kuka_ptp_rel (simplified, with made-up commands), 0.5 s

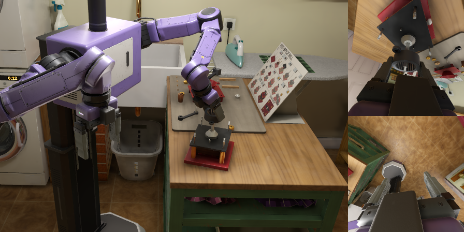R joints 148 97 60 122 -12 -157 110, 352 -413 309, 0 0 -100, -21 -98 0, 94. L joints 108 26 70 111 -55 -121 6, 463 129 183, 23 45 -86, -88 47 0, 68. Torso joints 824. Base. Camera 873 -1079 851, -38 79 -48, 89 45 4

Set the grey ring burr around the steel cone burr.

R: PTP_REL {A1 0.04, A2 -0.07, A3 -0.09, A4 0.05, A5 -0.14, A6 0.19, A7 -0.07}
L: PTP_REL {A1 -5.12, A2 -0.20, A3 -0.35, A4 -0.72, A5 -5.35, A6 1.09, A7 0.61}
L: GRIP(58.2)
